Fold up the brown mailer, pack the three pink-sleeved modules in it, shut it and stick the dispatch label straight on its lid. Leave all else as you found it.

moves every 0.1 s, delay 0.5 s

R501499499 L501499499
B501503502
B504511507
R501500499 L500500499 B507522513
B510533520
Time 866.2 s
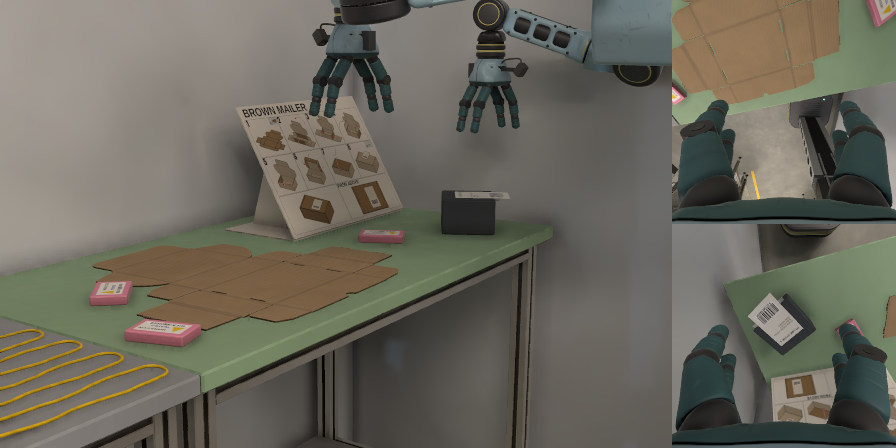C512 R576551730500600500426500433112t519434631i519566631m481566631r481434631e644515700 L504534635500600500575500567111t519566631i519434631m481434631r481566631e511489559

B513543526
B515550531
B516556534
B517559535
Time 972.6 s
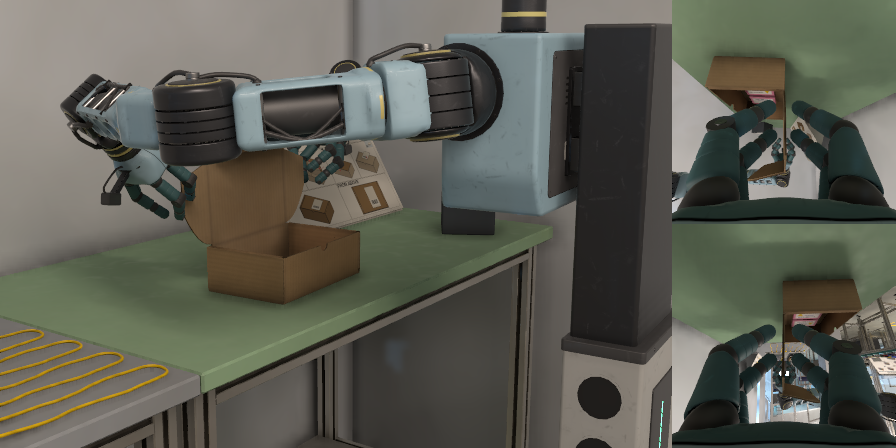C512 R483569680466570438586496448016t518484631i519516631m481516631r481484631e576524693 L437569605539570560415503552015t518516631i519484631m481484631r481515631e461529509

hold
hold
hold
L501500499
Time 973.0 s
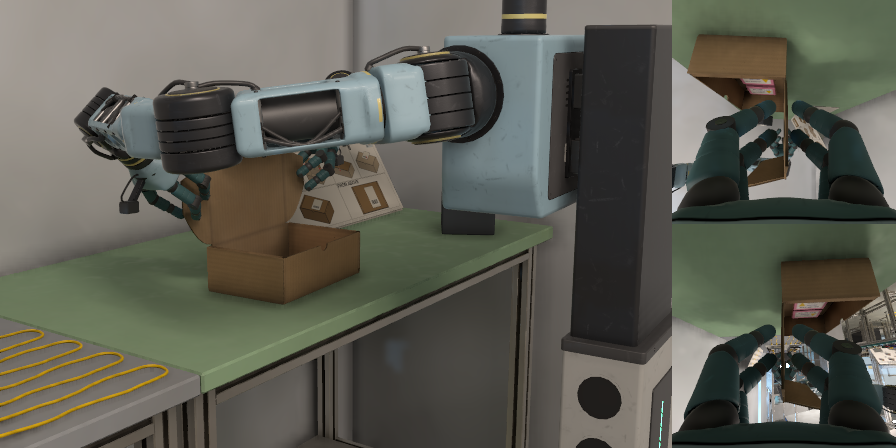C512 R480570674463566434586496448016t518484631i519516631m481516631r481484631e575529692 L441570610542565563415504552015t518516631i519484631m481484631r481515631e460531511

hold
R500499499 L500500498
hold
L501500498
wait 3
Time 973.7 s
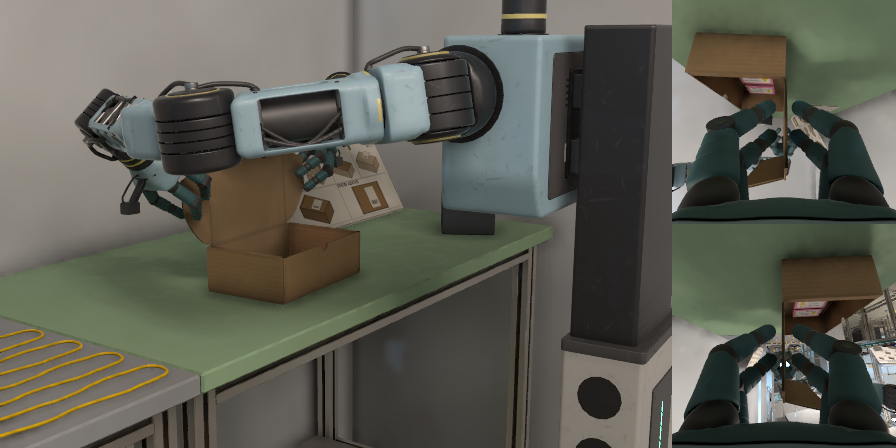C512 R479570674463565434585497448016t518484631i519516631m481516631r481484631e575529692 L441570610542565563415504552015t518516631i519484631m481484631r481515631e460531511

Rt500505500i500495500m500496500r500504500 Lt500494500i500505500m500504500r500495500
hold
Rt500506500i500495500m500495500r500504500 Lt500494500i500505500m500504500r500495500
Rt500506500i500495500m500495500r500505500 Lt500494500i500505500m500504500r500495500
Rt500506500i500495500m500495500 Lt500494500i500505500m500504500r500495500
Rt500505500i500495500m500495500r500504500 Li500505500m500504500r500495500
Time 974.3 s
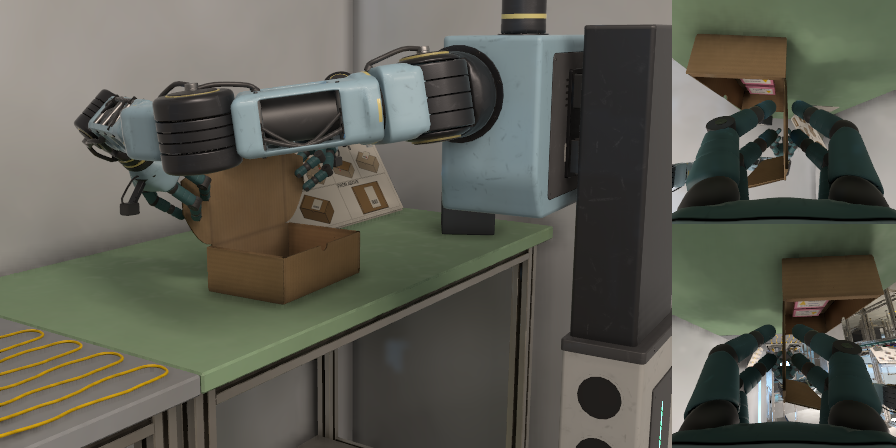C512 R479570674463565434586497448014t518485631i519516631m481516631r481484631e575529692 L441570610542565563415504552014t518515631i519485631m481485631r481515631e460531511

Rt500501500i500499500m500501500r500505500 Lt500500499i500501500m500504500r500495500
Lt500493497i500508497m500506498r500493497
Rt500503499i500497499m500498499 Lt500484491i500522488m500520489r500479488
Rt500512495i500483492m500483493r500513494 Lt500476485i500534477m500532478r500468477
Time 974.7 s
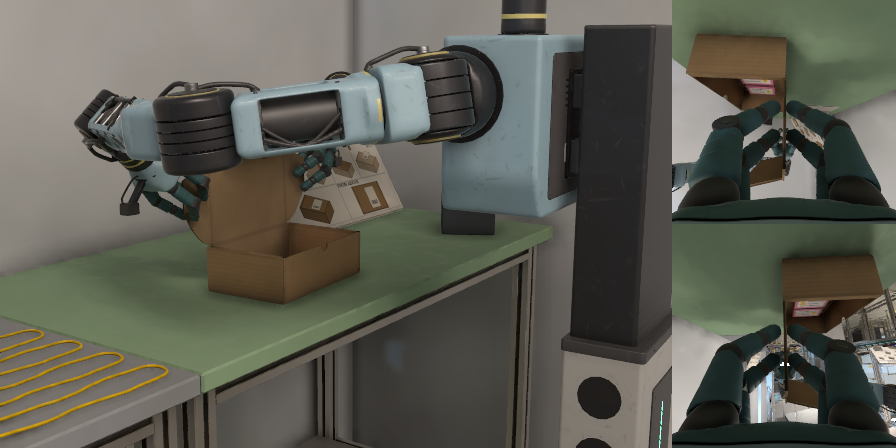C512 R479570674463565434586497448002t518492631i519510631m481511631r481489631e575529692 L441570610542565563415504552001t518508632i519490631m481489631r481509631e460531511

Rt500520489i500469482m500470483r500525484 Lt500474483i500537472m500535474r500466473
Rt500526483i500462471m500463474r500533474 Lt500475484i500536473r500467474
R502499498500503500500i500463472m500465475 L502499499500497500500t500476485
R504499497500507500500r500532475 L504498498500493500500r500467475
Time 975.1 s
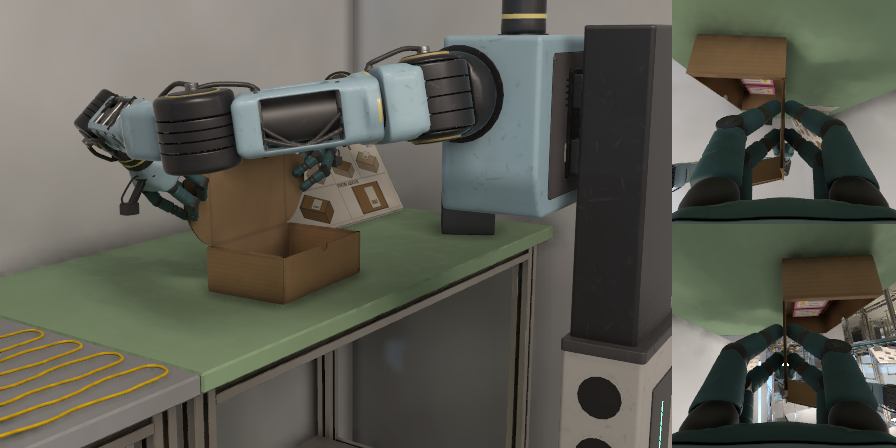C512 R479570674463565434586497448000t518493632i519509632m481511631r481494631e575529692 L441570610542565563415504552000t518505631i519492631m481492631r481506631e460531511

R507499496501514500500 L506498496500486501500
R509499494501520500500i500464473 L509499495500481501500
R510499492501526500500 L512499495500474501500
R511500489501532499500 L515499495499467501500
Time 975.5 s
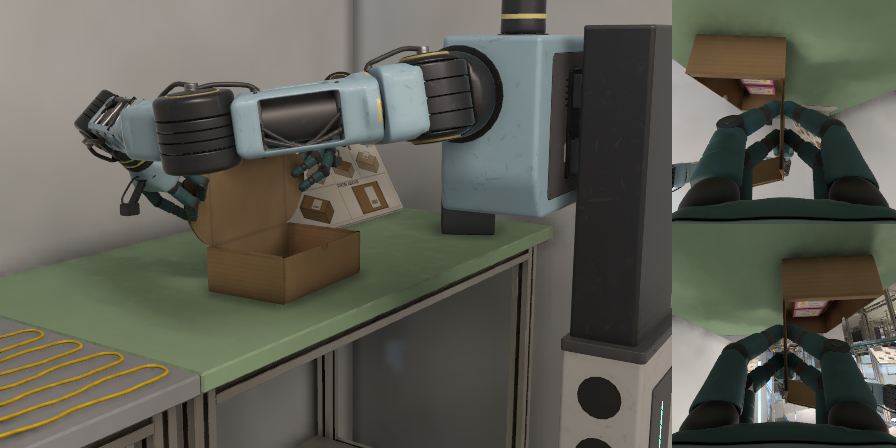C512 R479570674462565434585497448000t518495631i519507631m481508631r481495630e575529692 L441570610541565564414504551000t518504630i519492631m481492630r481505630e461531511

R511500486501537499500 L518499496499462501500e512484470
R511500483501541499500 L520499498499460501500e509484479
R509501481501542500500 L521500500500459500500e505491491
R506501480501542500500 L520500504500458500500
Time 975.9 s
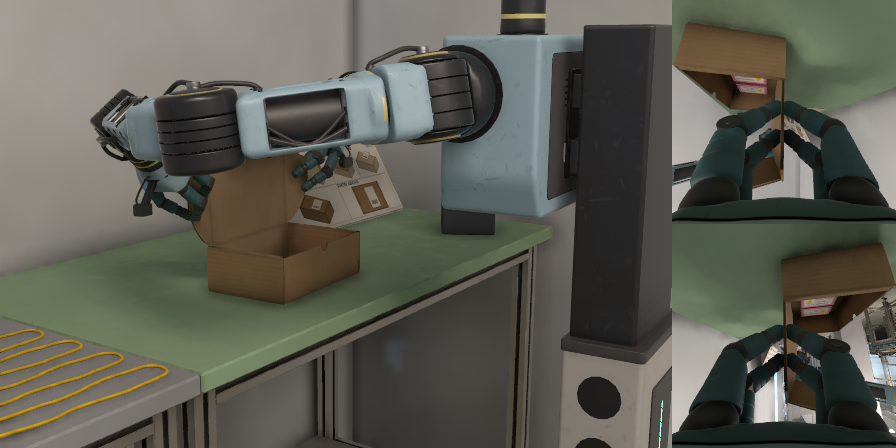C512 R481570672449566445572497431000t518495631i519507631m481508631r481495630e585528694 L443570609526566570405503532000t518505630i519492631m481492630r481505630e463530502

R503501480501542500500 L519499507500457501500
R499501479502545499500 L517499511500454501500
R495500479502549500500e440515499 L516499514500451502500
R493500481502547500500e427515494 L514498516500453502500
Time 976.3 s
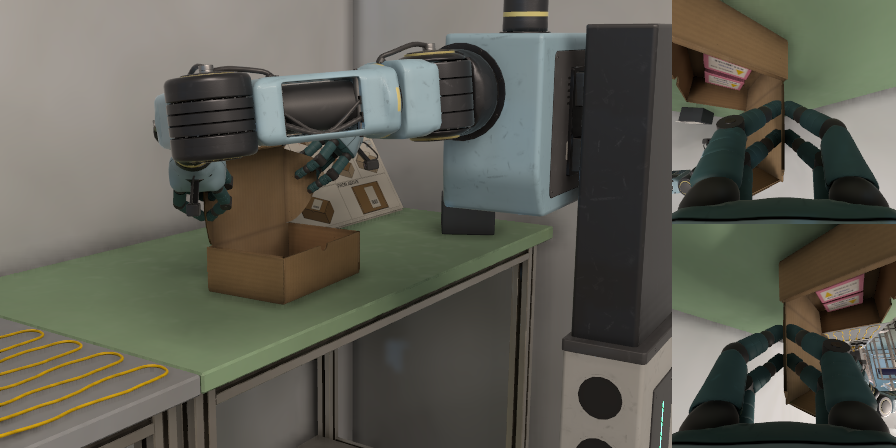C512 R484570668430567475532498405000t518495631i519507631m481508631r481496630e597524694 L448570608490568573401501486000t518505631i519493631m481493630r481505630e467525493

R492500483502542501500 L511498515500458502500
R493500487502532500500 L509498512499468501500
R495500490502523500500 L507498508499477501500
R497500493501514499500 L505498504499486501500
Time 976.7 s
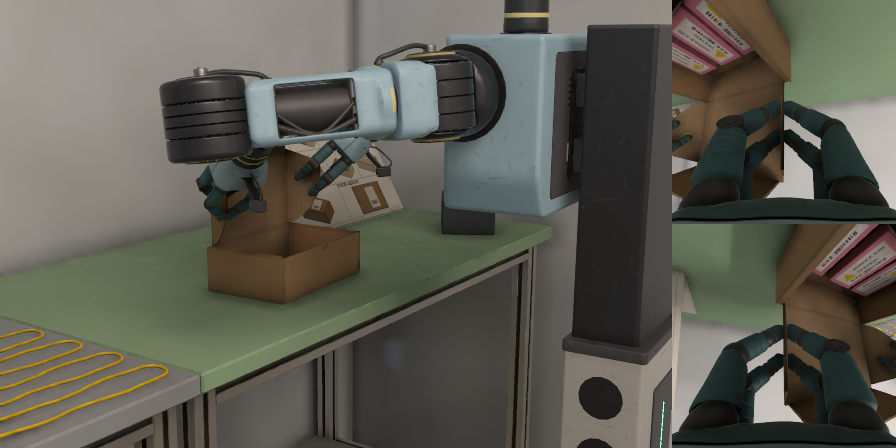C512 R485570662428568515480500402000t518495631i519507631m481507630r481495630e589525694 L454570610454568557422500437000t518505631i519492631m481493630r481505630e462528505

hold
hold
hold
Rt500521487i500468477m500471480r500528480 Lt500479488i500532478m500530480r500471479
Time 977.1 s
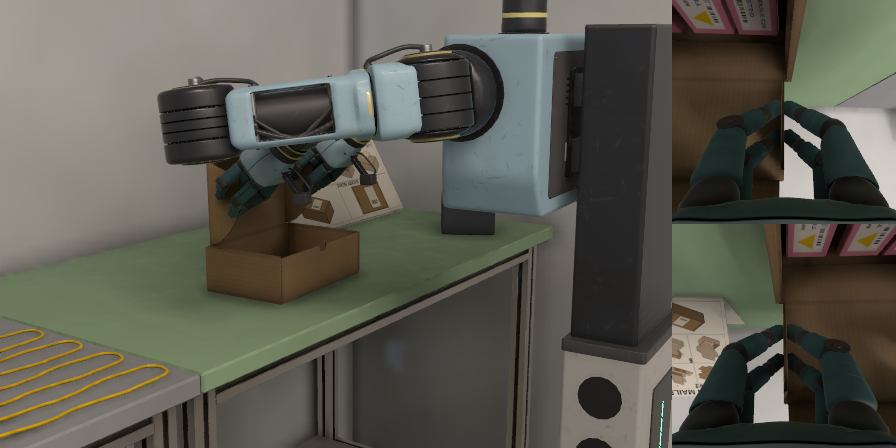C512 R482569658440567544441500419000t518495631i519507631m481507630r481495630e567529690 L456570615434567533455499411000t518505631i519492631m481493630r481505630e459531528

R501500499t500509496i500485493m500487494r500513494 L501499500t500491496i500515493m500514493r500487493
Rt500499500i500501500m500501500r500499500 Lt500501500i500499500m500499500r500501500
Rt500497500i500503500m500503500r500497500 Lt500503500i500497500m500497500r500503500
Rt500496500i500505500m500505500r500496500 Lt500504500i500495500m500495500r500504500
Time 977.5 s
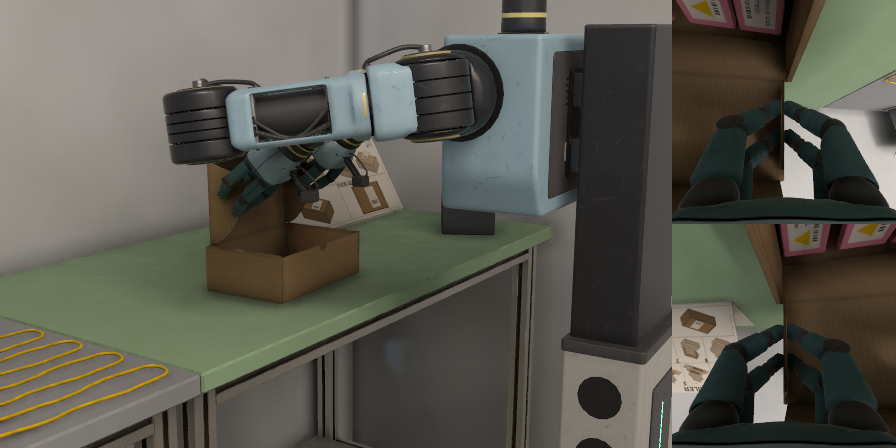C512 R482569657443567548437501423000t518495631i519508631m481507630r481494630e564530688 L457570615431567529460499408000t518505631i519492631m481493630r481506631e459531531

Rt500485499i500514499m500515500r500486500 Lt500515499i500486499m500485500r500514499
Rt500479499i500517500m500517501r500478500 Lt500521499i500484500m500484501r500521499
Rt500479498i500513500m500513501r500483500 Lt500521498r500517499
Rt500486498m500507500r500492500 Lt500514498r500508500
Rr500499500 Lm500497500
Li500499500r500499501
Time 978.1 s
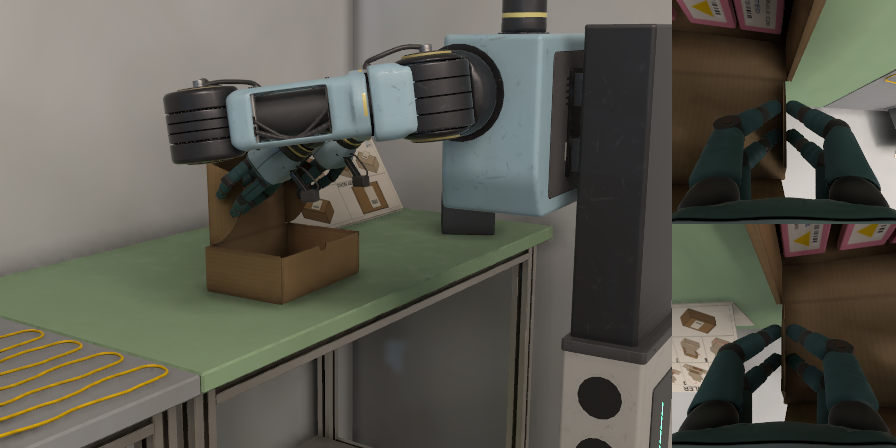C512 R482570657443567548437501423010t518487631i519513631m481513631r481488631e563530688 L457570615431567529460499408010t518513631i519487631m481487631r481512631e459531532

Rt501501500r500501500 Lt500499501
Rt501504501 Lt500496501
Rt501506501 Lt501494501
Rt500507501 Lt501493501
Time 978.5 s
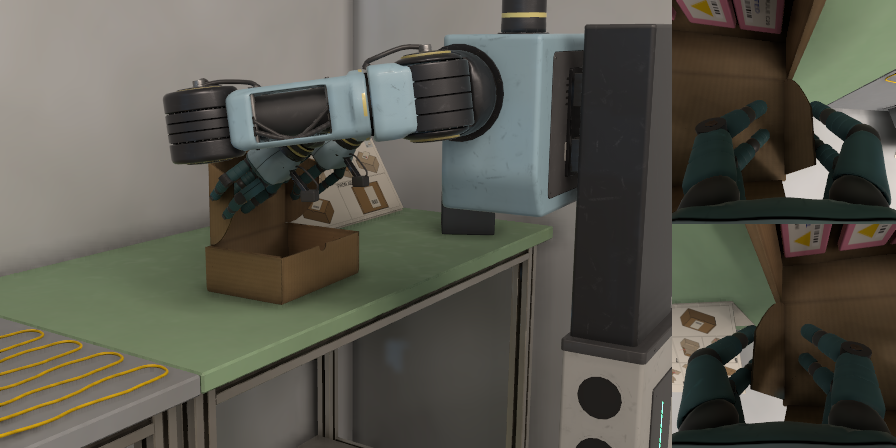C512 R482570657443567548437501423044t518466629i519526632m481526631r481473631e563530688 L457570615431567529460498408044t518534629i519474631m481475631r481527631e459531532

Rt500506501 Lt500494501
Rt500506501 Lt500494501
Lt500495500
R501499500500499500500t499504500 L501500499500501500500
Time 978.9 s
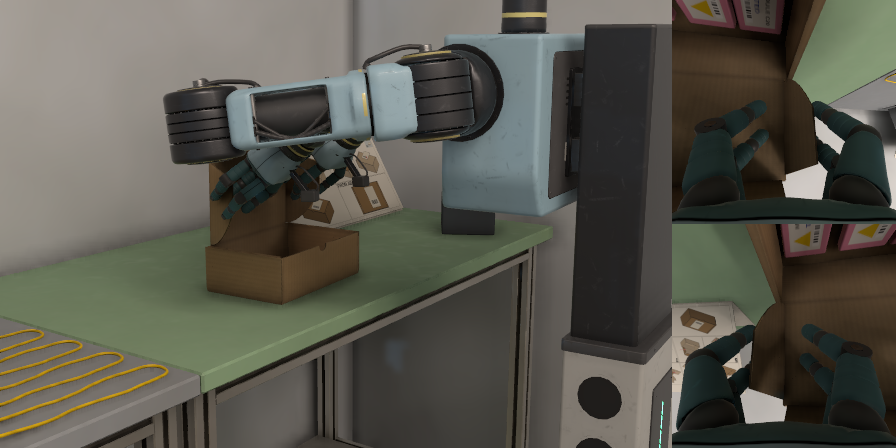C512 R482570657443567548437501423042t519467630i519526632m481526631r481474631e563530688 L457570615431567529460498408042t519533630i519474631m481474631r481526631e459531532

R503499504499489498500 L497499495499511498500t500497499
R505498510497476495500t499503499 L493499491496524495500
R508498515496462492500 L489498486494537492500
R510496518495455490500 L488497483493545491500
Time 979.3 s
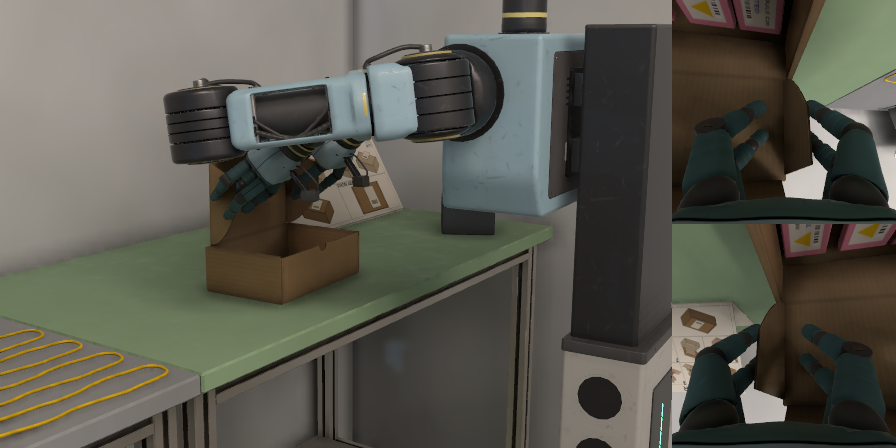C512 R482570657443567548437501423037t519473631i519526632m481526631r481474631e563530688 L457570615431567529460498408037t519527632i519474631m481474631r481526631e459531532

R514495520495453488500t500499500 L488495477491547490500t499500500
R519494523495455485500t500498500 L488494472489545489500t500501501
R525494526497460481500 L488494465484539489500
R531494528499465478500 L489495460480535490500t500501500
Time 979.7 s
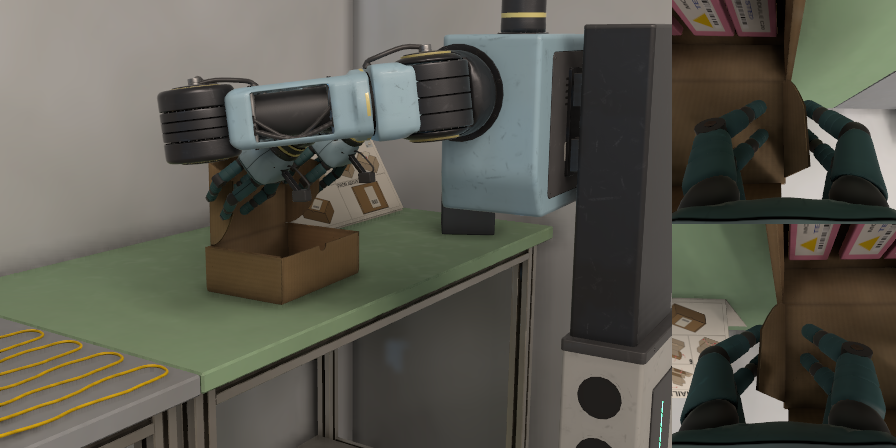C512 R483570660438572532457503410034t518476631i519526632m481526631r481474631e575528692 L455570613443572540440497420034t519525631i519474631m481474631r481526631e459529519

R524495532503463479500 L482496464479537493500t500501500
R510496537505457482500e476492500 L471497474482543496500e497496504
R492495537507454488500 L463494490486546500500e488495529
R478491532508454494500 L461491505491545504500
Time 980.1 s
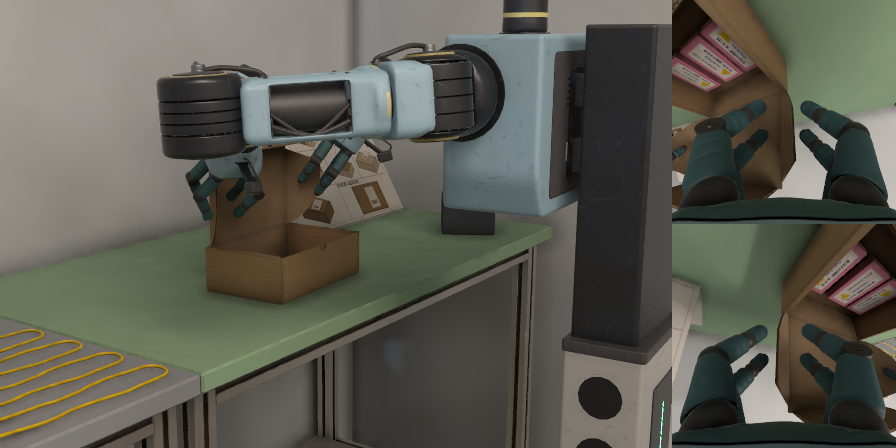C512 R491569668448585493514501401035t518475631i519526632m481526631r481474631e592524694 L451569602482585549406499467035t519525631i519474631m481474631r481526631e464525500

R473487517509465501500 L471486517496535508500
R474482502509477506500 L486482522501522511500
R483484494507489507500 L498484518503511510500
hold
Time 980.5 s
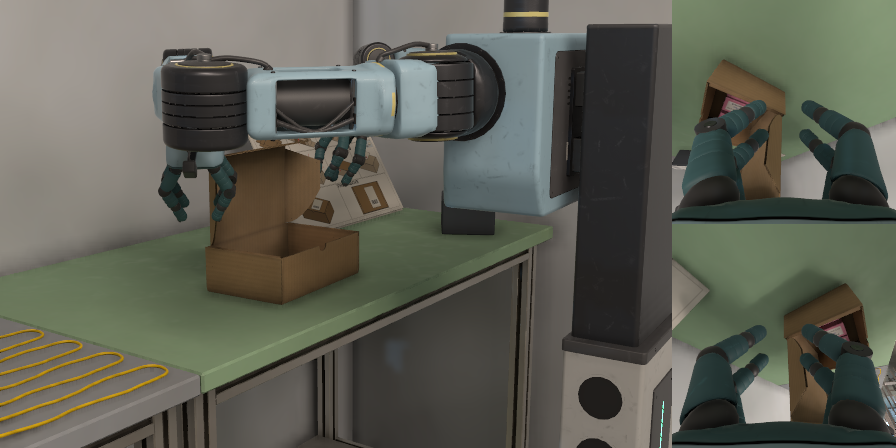C512 R494568679471594480555500416036t518474631i519526632m481526631r481474631e587521694 L443568594504593535401500511036t519526631i519474631m481474631r481526631e463523501

R498496497
hold
hold
hold
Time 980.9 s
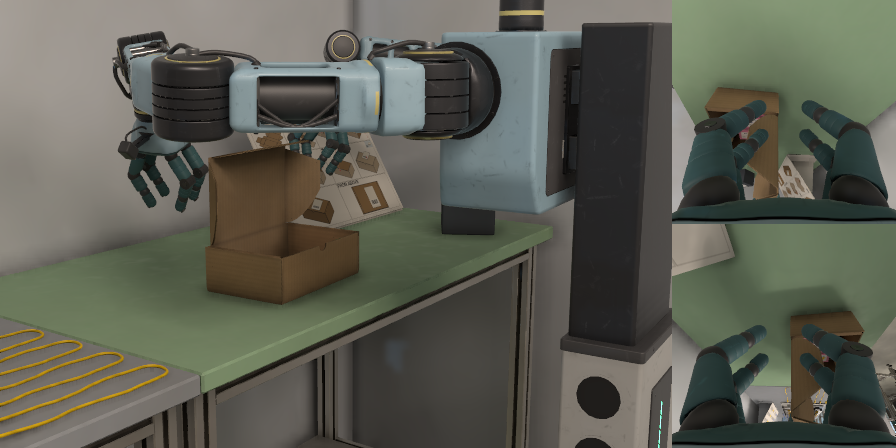C512 R485563683474595480579509440036t518474631i519526632m481526631r481474631e576519693 L435563600506595531410491543036t519526631i519474631m481474631r481526631e460521512

hold
hold
R502499499
L501499499
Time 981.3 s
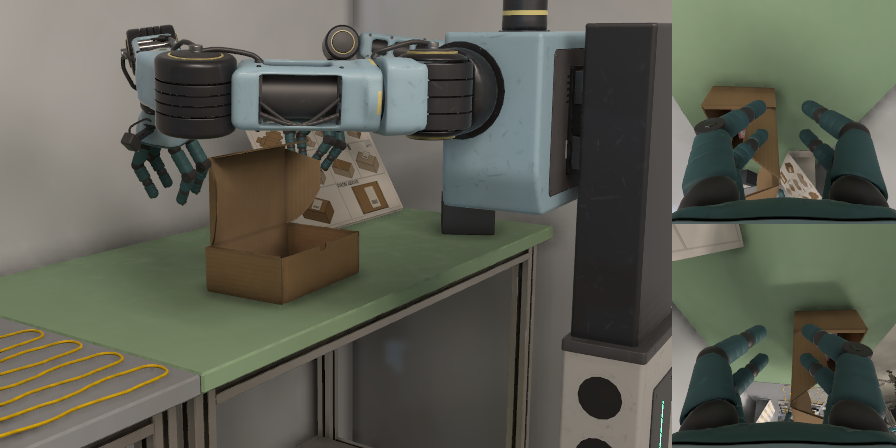C512 R484562682473594481580511440036t518474631i519526632m481526631r481474631e576519693 L435563601504595532411489543036t519526631i519474631m481474631r481526631e460521512

hold
hold
R500500488503499504500 L510499505502502504500
R499499476505497507500 L519499511504504507500
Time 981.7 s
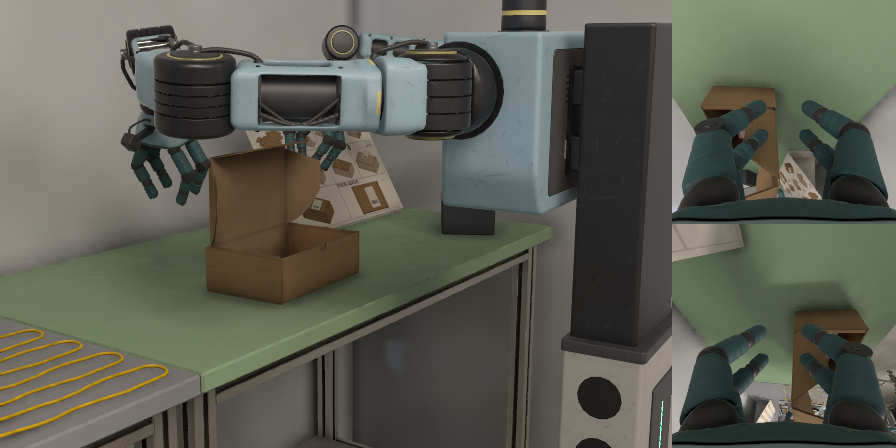C512 R484562682473594481580511440036t518474631i519526632m481526631r481474631e576519693 L435562601504595532411489543036t519526631i519474631m481474631r481526631e460521512

R498499470506495507500 L523498515504506508500e500498501
R496498472504494505500e497497499 L522498516503506507500e499497505
R493499475503493503500 L518498518502507505500e498498511
R490499477503491503500 L516499519501509504500e498498514
R489499480504490502500 L513499518500510504500
R491499483504490502500 L512500515500510504500
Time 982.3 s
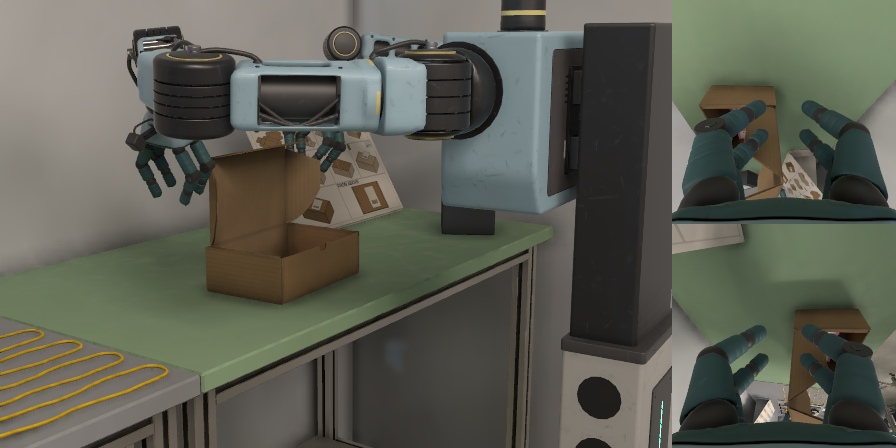C512 R484562676468594485580519443036t518474631i519526632m481526631r481474631e578520693 L440562604499594535413482546036t519526631i519474631m481474631r481526631e460521511

R497501486504491503500 L511501509501509505500
R503504488505493505500e503498501 L511504502503507507500
R508507490507496509500 L512507496505504510500
R511508491508499512500 L513508494507501513500
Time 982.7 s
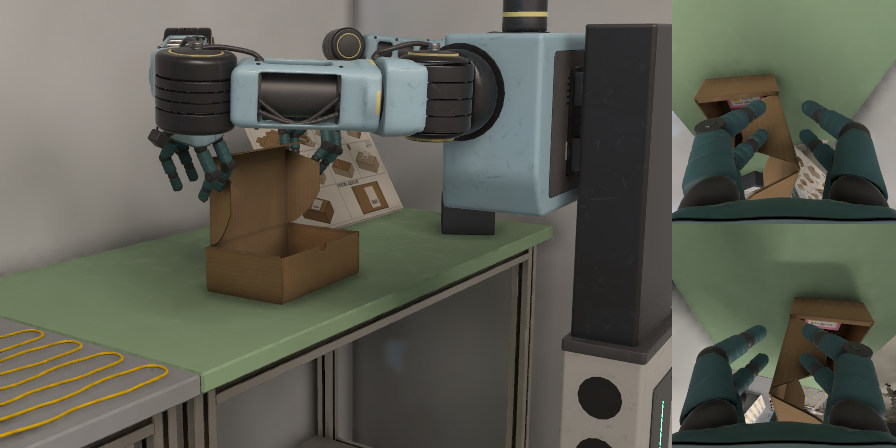C512 R481562669466593486584523451036t518474631i519526632m481526631r481474631e574519692 L445562610497593537418477553036t519526631i519474631m481474631r481526631e459520515

R513511492508500514500 L514511492509500514500
R514512492508500514500 L514512492509500513500
R514515491507500512500 L514515491508501512500
R514517491506500511500 L514518491506501510500r500498499
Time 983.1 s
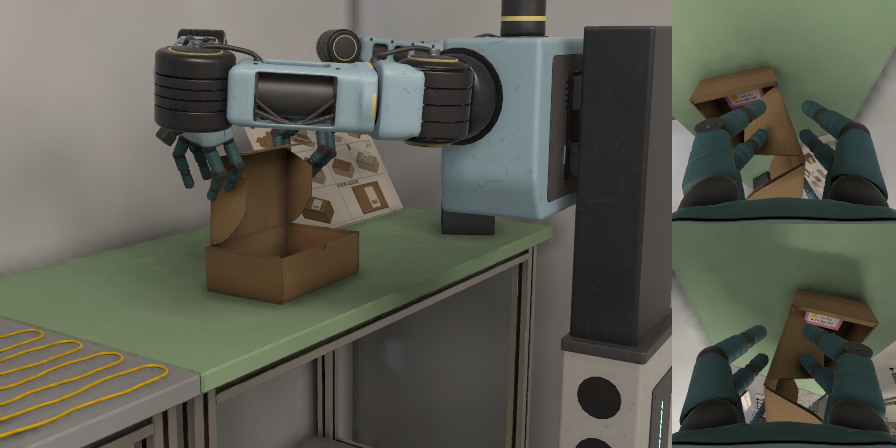C512 R480562665464592488588529462036t518474631i519526632m481526631r481474631e575519692 L448563613495592538426470561036t519526631i519474631m481474631r481526631e459519515

R512520491505500508500 L513519492505500508500r500497499
R511522493504500506500m500500501 L512522493504500506500
R509523494503500504500r500502500 L510523495503500504500r500496499
R507524495502499503500 L507524496502500503500m500499500r500495499
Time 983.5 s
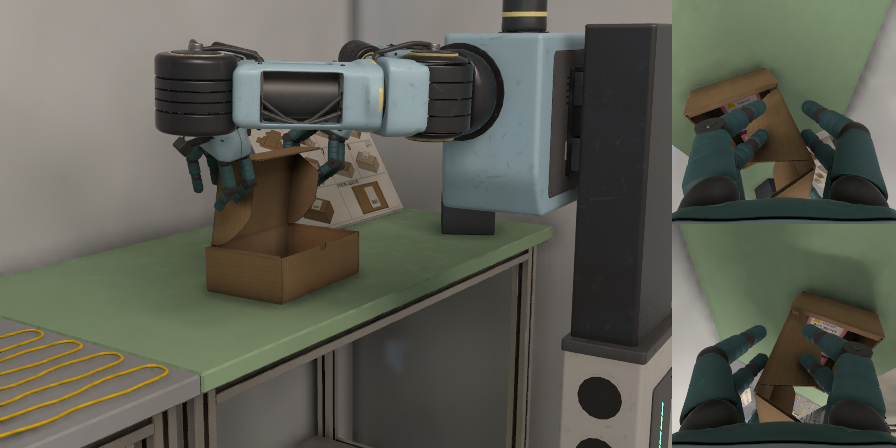C512 R484566662449586496581547466036t518474631i519526632m481526631r481473631e584521694 L452566611480586547433453557036t519526631i519474631m481474631r481528632e461521507

R504523497m500499500 L504523497
R502521499m500499500r500503500 L502521499r500495499
R501514500 L501515499r500495499
Lm500501500
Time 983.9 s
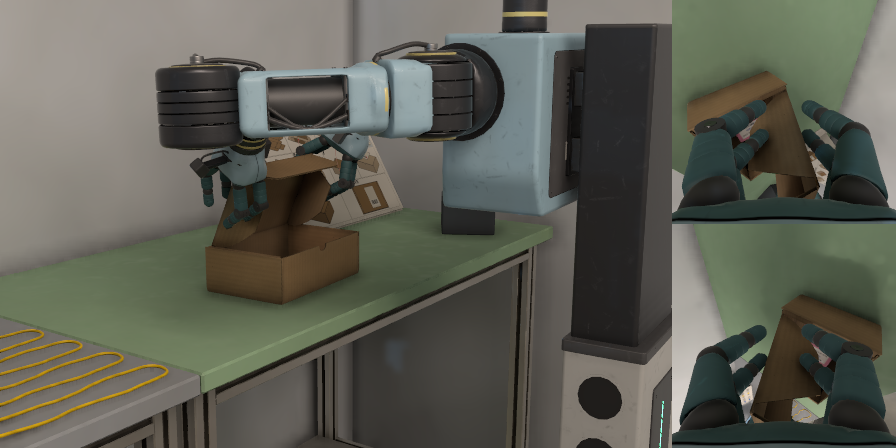C512 R488574660440580502576557469036t518474631i519526632m481526631r481473631e589525694 L457574608472580553439443554036t519526631i519474631m481474631r481528631e462525503

R500502499r500503500 Lr500495500
hold
R500500499r500503499 Lm500502500r500494500
Rm500498499 L499499499
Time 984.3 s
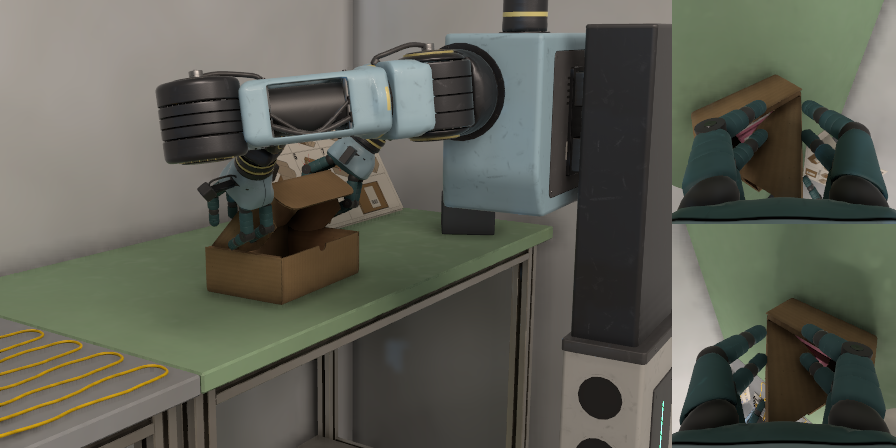C512 R489581659439579502576559470036t518474631i519526632m481527632r481473631e590528694 L458581608471579554439441554036t519526631i519474631m481473631r481527631e463528503

Rr500504499 L496495493m500503500
L492487485498499498500r500494499
L494470480492495492500
Rm500498500 L500454480485491486500r500497499
L507442483479488480500m500500499r500502500
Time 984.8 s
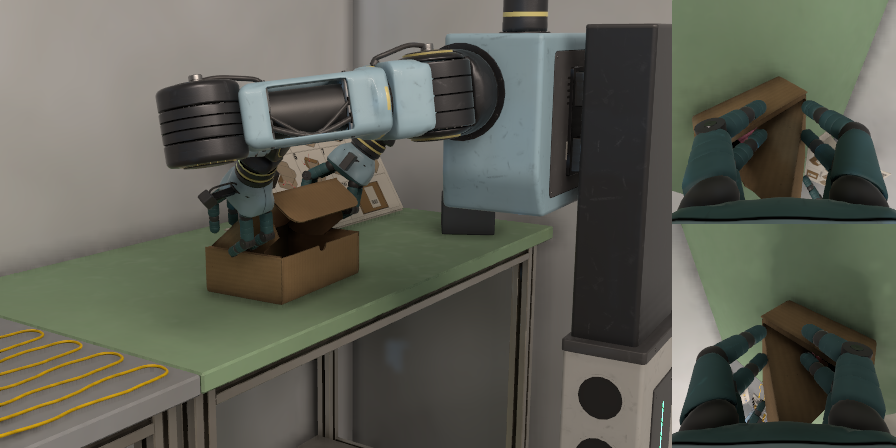C512 R489582659439579502576558470036t518474631i519526632m481527632r481473631e589528694 L458582607470579554439441554036t519526631i519474631m481472631r481527631e463529503

L514440489476487478500m500499500r500504501
L523451505477489481500
L532467523479492485500
Rr500505500 L538483538482495490500e495481575
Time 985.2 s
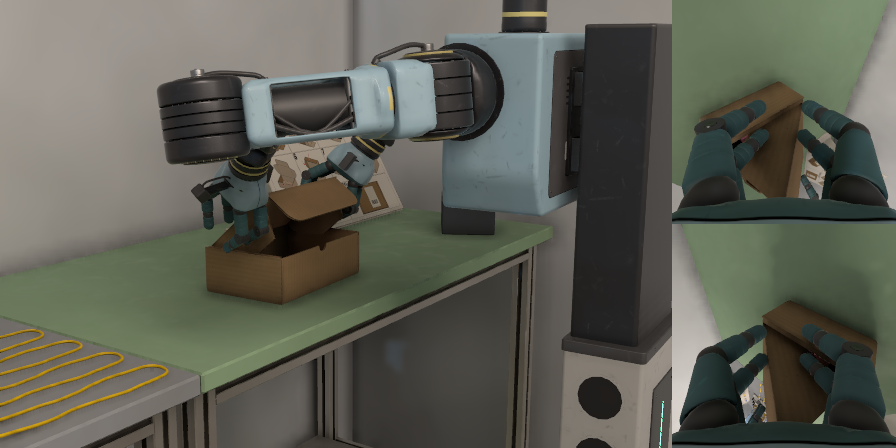C512 R489582659439579502575559470036t518474631i519526632m481526631r481473631e590528694 L455576602473583549435447554036t519526631i519474631m481475631r481522631e463524500

L539495544485497493500r500501500e502484575
L538503545488499496500
Rr500505499 L534509541491500497500
L525519529495500499500
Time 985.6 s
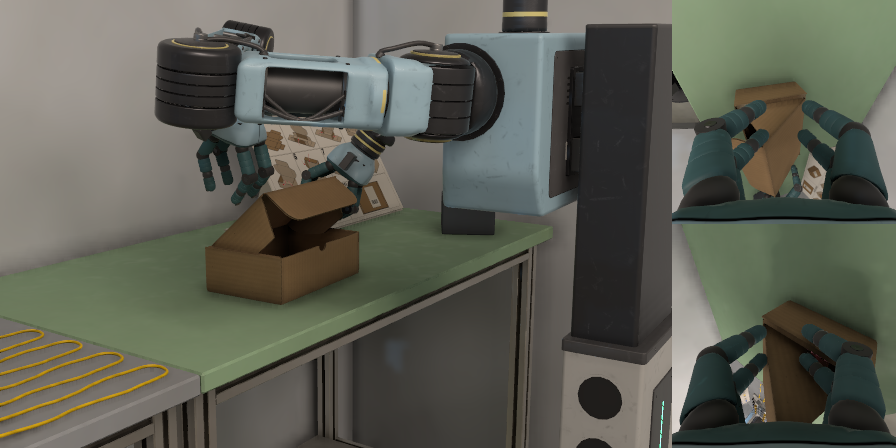C512 R489582659439579502576558470036t518474631i519526632m481526631r481473631e589528694 L462557601491598519417482553036t519526631i519474631m481474631r481525631e460515516

Rr500506499 L515528516
L507531505501500502500
L503528499
L501518498
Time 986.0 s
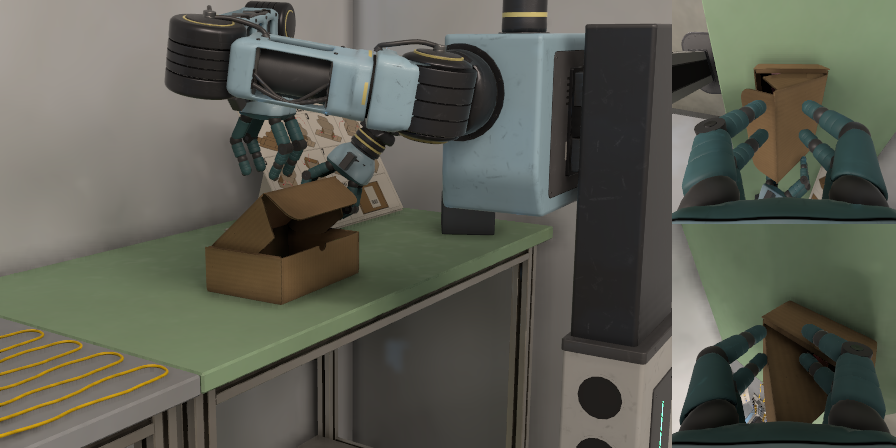C512 R489582659439579502575559470036t518474631i519526632m481526631r481473632e589528694 L475557617498600502415497553036t519526631i519474631m481474631r481526631e461510541

Rm500498499
hold
Rr500504498 L500501498
L500501498i500501500
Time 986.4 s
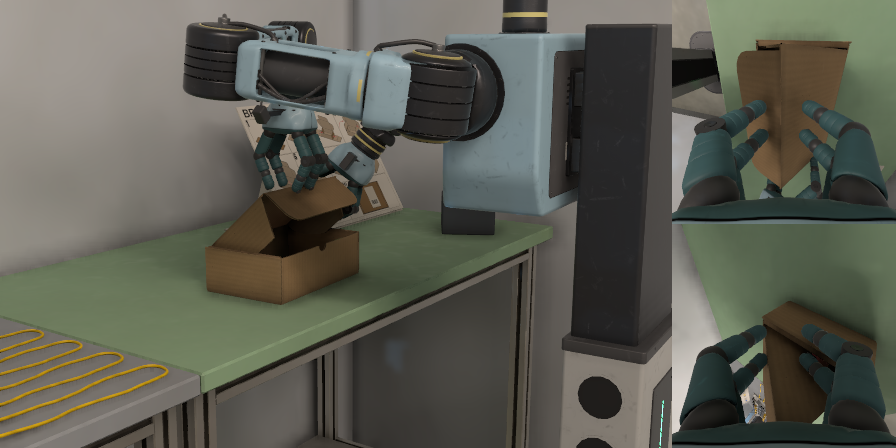C512 R489582659439579502576558470036t518474631i519526632m481526631r481474631e589528694 L479567621497600500415497552036t519526631i519474631m481474631r481526631e462514547

Rr500503499 Lm500501500
hold
R500499498r500502500
R499499498m500498500
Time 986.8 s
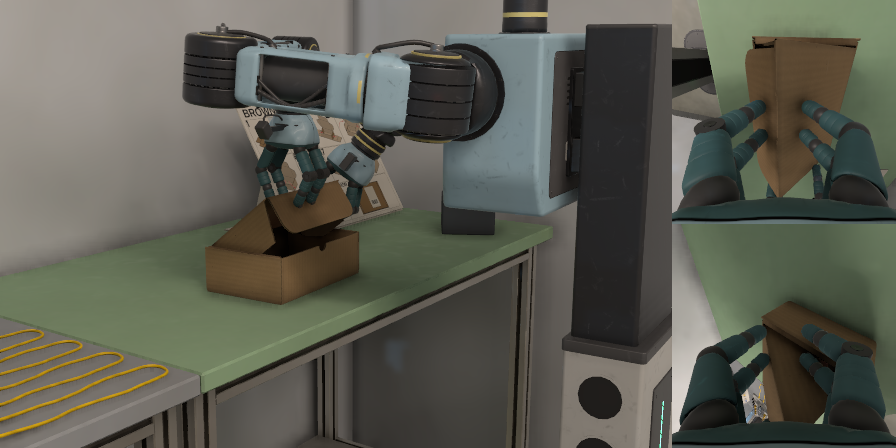C512 R489582659439579502576558470036t518474631i519526632m481526631r481476631e589528694 L479569621497600501415497553036t519526631i519473631m481473631r481526631e462516547

hold
Rr500501499
Rr500501500 Lm500502500
hold
Rr500501500 Li500501500
Rr500500499
Rr500499500 Li500502500
R503498503t501502500i500495499m500495500r500504500
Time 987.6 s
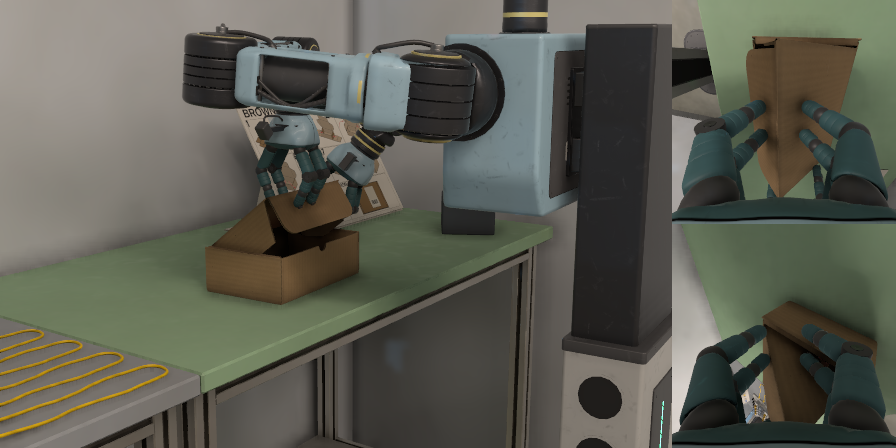C512 R489582659439579502576558470036t518474631i519526632m481526631r481476631e589528694 L480569621497600501415497553036t519526631i519474631m481473631r481526631e462516546

R508495511t501509498i500484495m500485496r500515496 L500501497501500501500
R513492520500501500500t500517494i500472489m500473490r500527490 L501501497
R518489526t500518493i500471487m500471487r500529487 L501502497501500502500
R524483530498508495500t500494502i500510503m500509503r500490503 L502504497502500505500i500501500
R531474531494518488500t500488505 L504507496506500510500e499496495
R536466530490527482500 L505510495509500514500e499494494
